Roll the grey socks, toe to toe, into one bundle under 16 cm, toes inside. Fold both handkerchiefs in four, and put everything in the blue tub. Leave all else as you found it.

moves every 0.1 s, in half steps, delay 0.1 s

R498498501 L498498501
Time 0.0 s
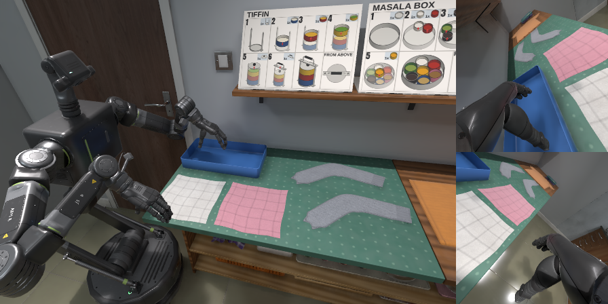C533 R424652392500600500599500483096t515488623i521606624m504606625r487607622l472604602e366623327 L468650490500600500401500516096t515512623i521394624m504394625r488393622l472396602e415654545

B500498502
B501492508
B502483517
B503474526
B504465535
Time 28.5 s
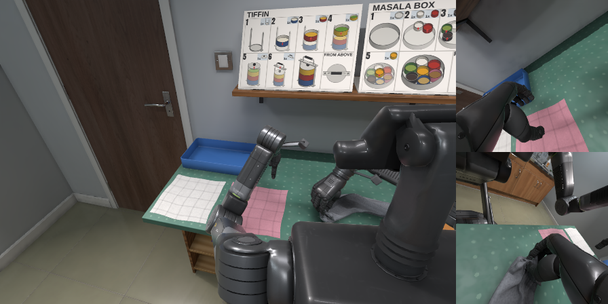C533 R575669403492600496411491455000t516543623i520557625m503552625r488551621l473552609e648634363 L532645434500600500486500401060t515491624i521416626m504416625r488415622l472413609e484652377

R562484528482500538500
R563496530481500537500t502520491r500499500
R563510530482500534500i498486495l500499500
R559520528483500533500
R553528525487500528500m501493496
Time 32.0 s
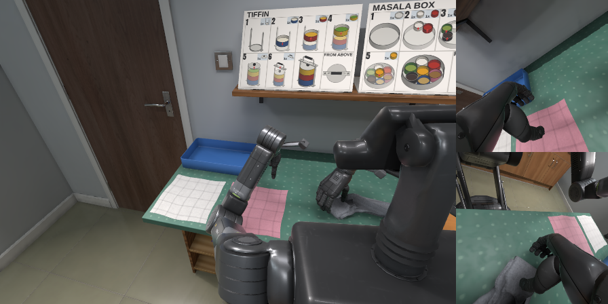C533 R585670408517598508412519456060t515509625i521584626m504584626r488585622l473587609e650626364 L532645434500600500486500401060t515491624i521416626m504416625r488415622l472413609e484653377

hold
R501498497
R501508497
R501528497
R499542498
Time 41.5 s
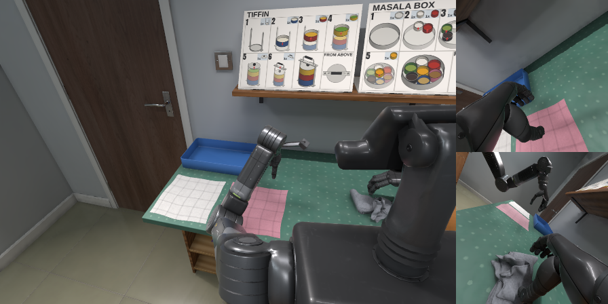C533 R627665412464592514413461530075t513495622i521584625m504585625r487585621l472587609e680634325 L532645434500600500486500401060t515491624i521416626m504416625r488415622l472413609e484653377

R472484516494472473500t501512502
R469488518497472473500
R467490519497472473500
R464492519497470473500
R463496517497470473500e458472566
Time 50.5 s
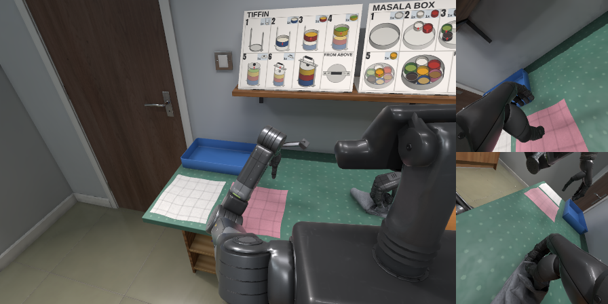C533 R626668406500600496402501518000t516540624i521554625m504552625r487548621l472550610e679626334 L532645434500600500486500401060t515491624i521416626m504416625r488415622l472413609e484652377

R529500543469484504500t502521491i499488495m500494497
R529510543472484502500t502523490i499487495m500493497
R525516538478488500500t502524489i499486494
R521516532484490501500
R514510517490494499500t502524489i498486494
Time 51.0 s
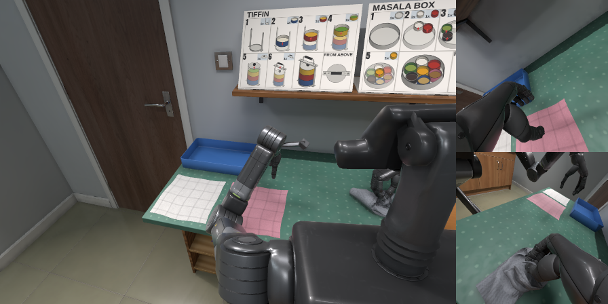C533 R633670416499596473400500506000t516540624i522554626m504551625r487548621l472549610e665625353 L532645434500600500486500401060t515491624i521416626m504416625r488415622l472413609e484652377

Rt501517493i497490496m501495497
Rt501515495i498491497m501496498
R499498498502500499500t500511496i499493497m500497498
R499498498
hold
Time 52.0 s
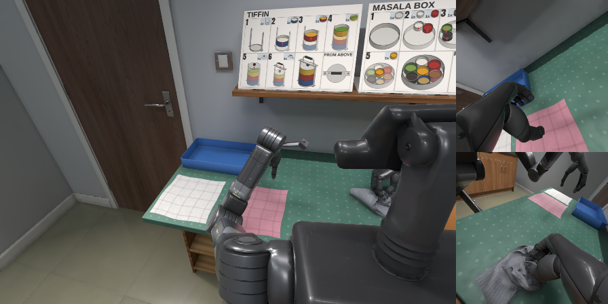C533 R634671417499596470400500504000t516541624i522555626m503551625r487547621l472549610e660624358 L532645434500600500486500401060t515491624i521416626m504416625r488415622l472413609e484652377

hold
hold
R492504484512506499500
R483510468525512498500e569516430
R481512457531516496500t501512496
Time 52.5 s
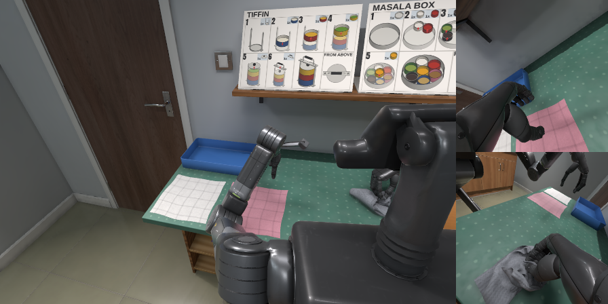C533 R633672416499597475400501506000t516541624i522555626m503551625r487547621l472549610e661625356 L532646435500600500486500401060t515491624i521416626m504416625r488415622l472413609e484652377

R482508459528514498500t501515495i499490497m501495498
R485504474517508501500t501517493i498489496
R492502488t501515494i498490496
Rt501513495i499491497
Rt501511496i500492497m500496498
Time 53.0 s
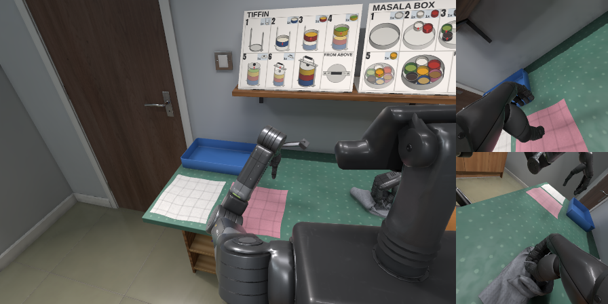C533 R630674411499600490401500514000t515541624i521554626m504551625r487547621l472549610e674628341 L532645434500600500486500401060t515491624i521416626m504416625r488415622l472413609e484652377

hold
hold
hold
hold
hold
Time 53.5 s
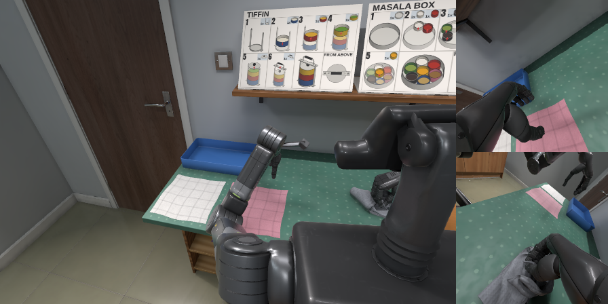C533 R630674411499600490401500514000t516540624i522554626m503551625r487547621l472549610e674628341 L532645434500600500486500401060t515491624i521416626m504416625r488415622l472413609e484652377

hold
hold
R499496498t500509497i499494498m501498499r500501501l500502500
Rt500496500i499506500m500510501r499513503l497509502
R499494498t499478501i499520501m500520501r499524502l498527502
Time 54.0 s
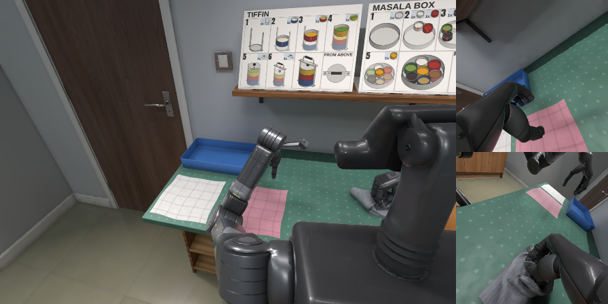C533 R630674411499599490401500514000t516540624i522555626m504552626r487548622l472550610e674628341 L532645434500600500486500401060t515491624i521416626m504416625r488415622l472413609e484652377

R499490498t499469500i499524500m500531500r498534499l501534499
R498470501t500474500i500523499m500523499r501525498
R496450505502500499500m500514499r502513498
R488438518507490500500r502505499l501505499
R478442529509480499500
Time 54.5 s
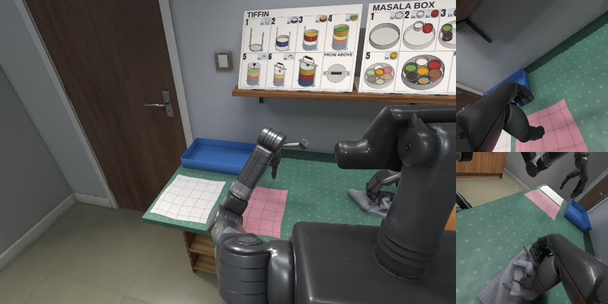C533 R630667412499600491401500514059t515510624i521583625m504584625r487583622l472585609e674626342 L532645434500600500486500401060t515491624i521416626m504416625r488415622l472413609e484653377

R468460535512472497500r500501500l500501500
R461484535512470492500
R454508525511476483500
R454522514508486476500
R458528502505494475500
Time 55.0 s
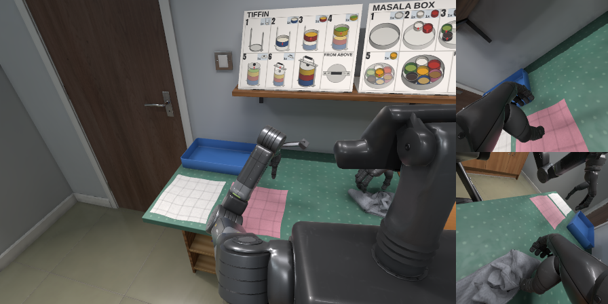C533 R623662419505600499400505494061t515509624i521584625m504585625r488585621l472587609e666623352 L532645434500600500486500401060t515491624i521416626m504416625r488415622l472413609e484652377

R465526497503498476500
R473520496502500482500
R479514497502500484500e489494512
R486508497e494492509
Re498496504
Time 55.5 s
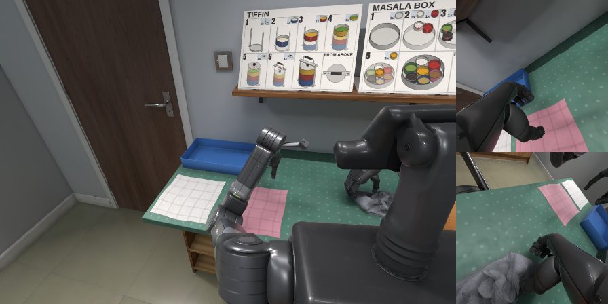C533 R616669420524597502403524492061t515509624i521584625m504585625r488585622l472587609e662623356 L532645434500600500486500401060t515491624i521416626m504416625r488415622l472413609e484653377

hold
hold
hold
R503478498501510504500
R506460498501522509500
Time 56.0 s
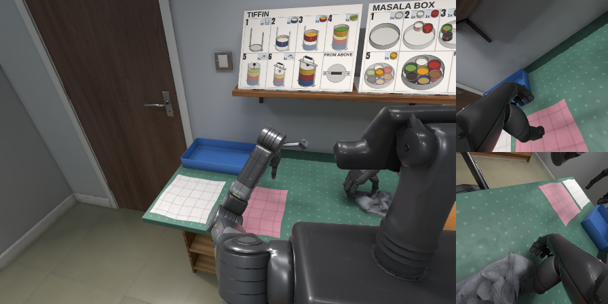C533 R615669420524597502403524492061t515509624i521584625m504585625r488585622l472587609e662623356 L532645434500600500486500401060t515491624i521416626m504416625r488415622l472413609e484653377

R512450497501532512500
R516454494501536512500
R523462495502538511500
R528474496504538509500
R534486494503540508500
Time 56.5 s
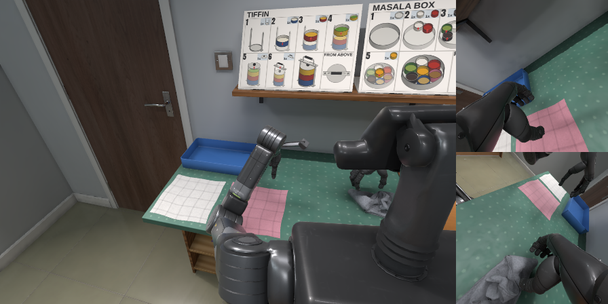C533 R619659419515599498403515519061t515509624i521584625m504585625r488585622l472587609e668621351 L532645434500600500486500401060t515491624i521416626m504416625r488415622l472413609e484653377

R536492493503540505500
R539496493503540505500
R539496493503540505500
R539496493503540505500
R538498492505540504500e527492458
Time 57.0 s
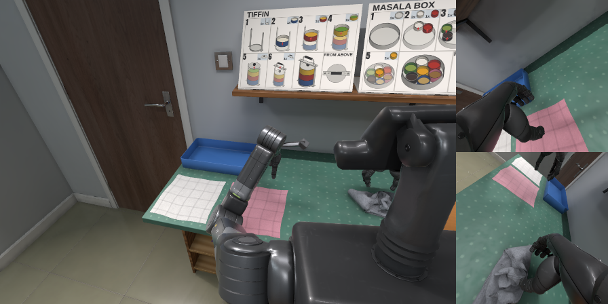C533 R628658418509600496415509551061t515509624i521584625m504585625r488585622l472587609e676621341 L532645434500600500486500401060t515491624i521416626m504416625r488415622l472413609e484653377

R539498493505540504500e526490456
R539498493505540504500
R539498493503540505500
R539498493503540505500
R538500492503540505500
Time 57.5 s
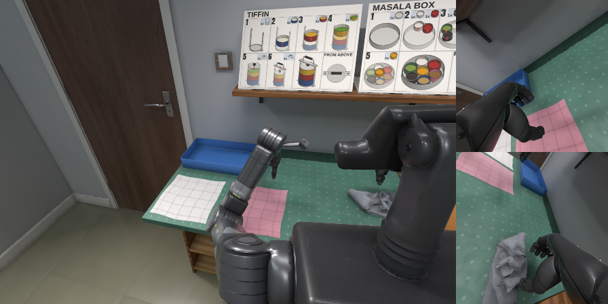C533 R638658417504600497436504577061t515509624i521584625m504585625r488585622l472587609e682619331 L532645434500600500486500401060t515491624i521416626m504416625r488415622l472413609e484652377

R536506493505540504500
R532520493504538502500
R527534494502538503500
R517552496501532502500
R506566498500526500500
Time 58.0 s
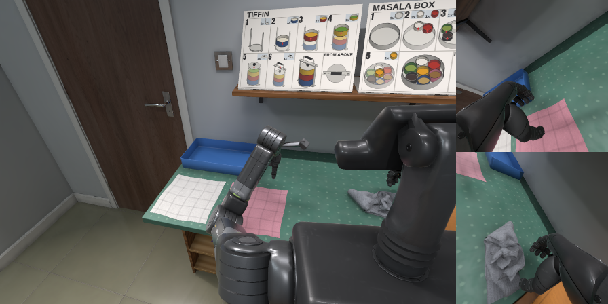C533 R646663415500600499465500594061t515509624i521584625m504585625r488585622l472587609e686619322 L532645434500600500486500401060t515491624i521416626m504416625r488415622l472413609e484652377

R499562498500518500500
R496548498500512500500
R498526497502506499500
hold
hold
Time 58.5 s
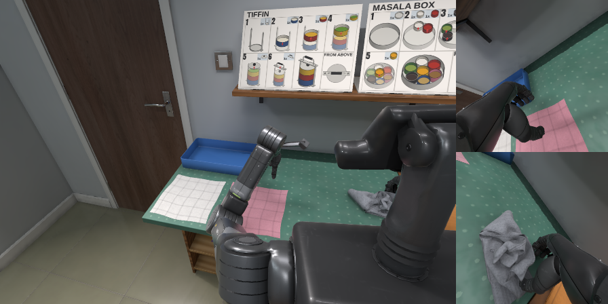C533 R647675415500600500476500597061t515509624i521584625m504585625r488585622l472587609e685623321 L532645434500600500486500401060t515491624i521416626m504416625r488415622l472413609e484653377

hold
R506480498500504500500t500503500i500497500m500497500r500497500l500497500
R512462499500506500500t500505500i500495500m500495500r500495500l500495500
R507448500500510500500t500505500i500495500m500495500r500495500l500495500
R494448499500514500500t500505500i500495500m500495500r500495500l500495500e502482506
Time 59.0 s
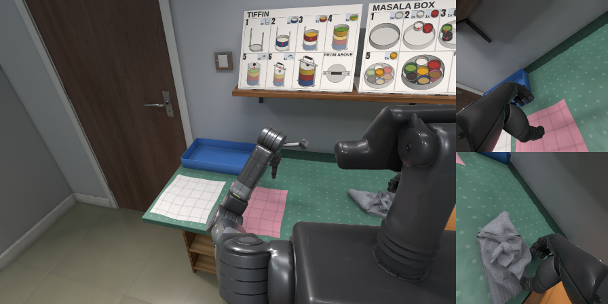C533 R648671415500600500479500598054t515512624i521581625m504581625r488581622l472583609e686622320 L532645434500600500486500401060t515491624i521416626m504416625r488415622l472413609e484652377

R477464498500520500500t500504500i500495500m500495500r500495500l500496500e499488513
R467480498500524500500t500504500i500497500
R467510498500522500500t500504500i500498500m500499500
R480530499500516500500t500514498i500493499m500496499
R489542498499508498500t500502500i500499500m500499500
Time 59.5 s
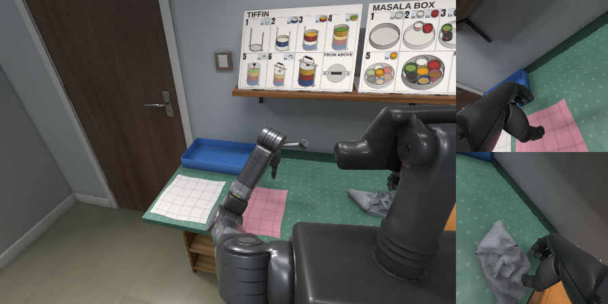C533 R643667415500600500496500600042t516519624i521575625m504576625r488576622l472578609e685621323 L532645434500600500486500401060t515491624i521416626m504416625r488415622l472413609e484653377

R496536498t500497500i500502500
R499522498502502499500i500504501
Rm500501500
hold
hold
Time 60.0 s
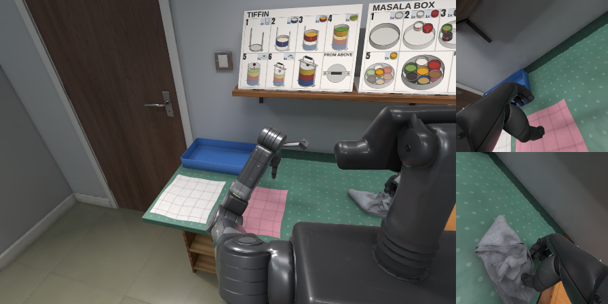C533 R643673415500600500499500600042t515518624i521576626m504575625r488576622l472578609e685624323 L532645434500600500486500401060t515491624i521416626m504416625r488415622l472413609e484653377

hold
hold
R497496499
hold
hold
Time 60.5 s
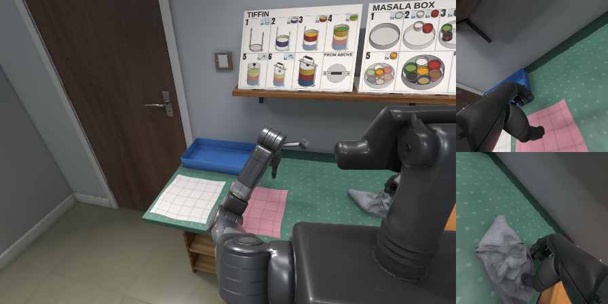C533 R643673415500600500499500600042t515518624i521576626m504575625r488576622l472578609e685624323 L532645434500600500486500401060t515491624i521416626m504416625r488415622l472413609e484653377

hold
hold
Rt500505500i500494500m500495500r500495500l500495500
R496500498
Ri500494500m500495500r500495500l500495500
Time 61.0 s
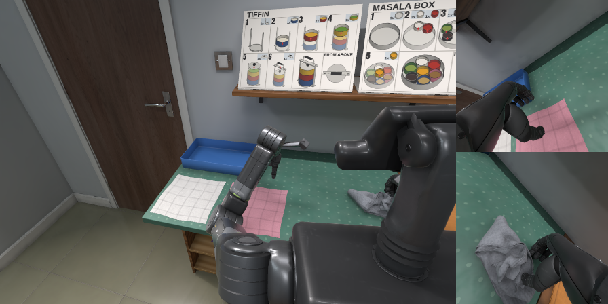C533 R643673415500600500499500600037t515520624i521573626m504573625r488573622l472575609e684624323 L532645434500600500486500401060t515491624i521416626m504416625r488415622l472413609e484653377

R499502498t500504500i500494500m500495500r500495500l500495500
R499500498i500494500m500495500r500495500l500495500
R499500498t500504500i500494500m500495500r500495500l500495500
R497500499t500504500i500494500m500495500r500495500l500495500
Rt500504500i500494500m500495500r500495500l500495500
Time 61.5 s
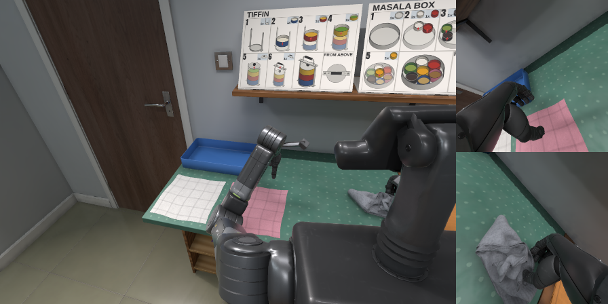C533 R643674415500600500499500600023t515526624i521563626m504565625r488565622l472568609e684624323 L532645434500600500486500401060t515491624i521416626m504416625r488415622l472413609e484653377

R499500498t500504500i500493500m500495500r500495500l500495500
Rt500504500i500493500m500495500r500495500l500494500
Rt500505500i500493499m500495500r500495500l500495500
Rt500505500i500492499m500495500r500495500l501494500
Rt500505500i500493499m500495500r500495500l501494500
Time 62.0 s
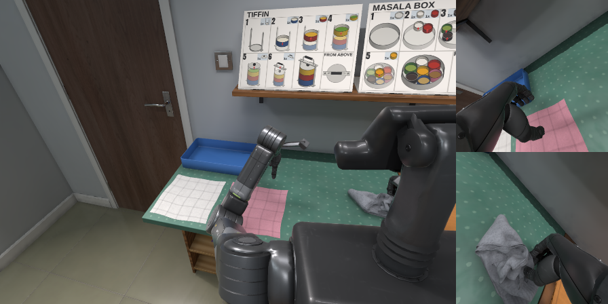C533 R643674415500600500499500600009t515532624i521553626m504557625r488557622l472559609e684624323 L532645434500600500486500401060t515491624i521416626m504416625r488415622l472413609e484653377

Rt500505500i500494499m500494500r500495500l500494500
Rt500506500m500494500r500495500l500495500
Rt500507500m500494500r500495500l500495500
Rt500505498m500499499r500495500
Rt501515495i499492497m501497498
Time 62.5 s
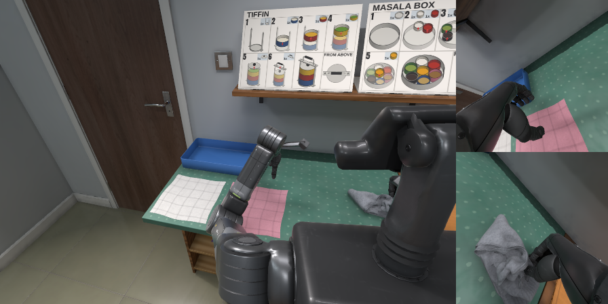C533 R643674415500600500499500600000t515534626i521549625m504549626r488550622l472551610e684624323 L532645434500600500486500401060t515491624i521416626m504416625r488415622l472413609e484653377

Rt502524491i498488495m501494497l500499500
Rt503529489i498485493m501493497
hold
hold
hold
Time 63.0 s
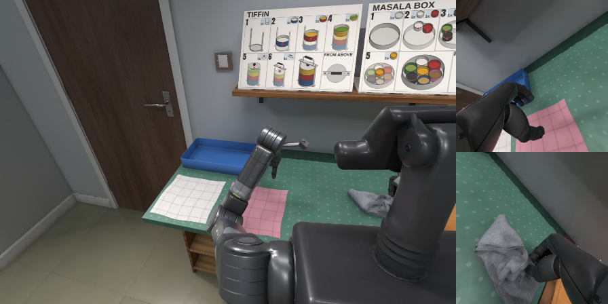C533 R643674415500600500499500600000t515537625i521550626m504548625r488547622l472549610e684624323 L532645434500600500486500401060t515491624i521416626m504416625r488415622l472413609e484653377

hold
Ri498484493
hold
R498490501500494500500t503528488i497483492m500493496
R501474509500482500500
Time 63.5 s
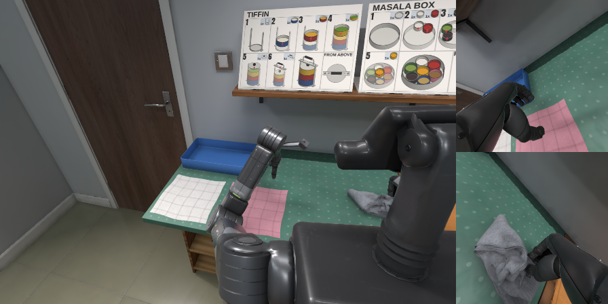C533 R643674415500600500499500600000t515538625i524550626m504548625r488547622l472549610e684624323 L532645434500600500486500401060t515491624i521416626m504416625r488415622l472413609e484653377

R503456515500470500500t503527488
R503446519500460500500
R498446518500458500500
R491450518500458500500
R481456515500458500500
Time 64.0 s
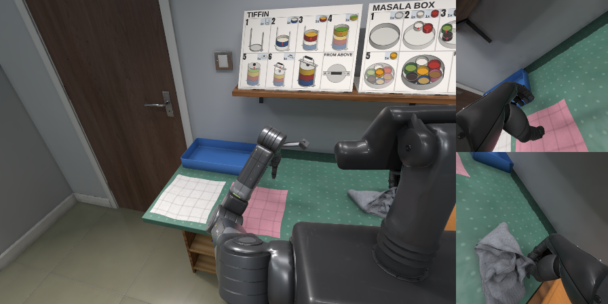C533 R643665419500600500474500597000t514539625i523551626m503547625r488547622l472549610e684621325 L532645434500600500486500401060t515491624i521416626m504416625r488415622l472413609e484653377

R473460513500456500500
R465466509500458500500
R459470508500458500500
R455472508500458500500
R450476507500456500500e477494544
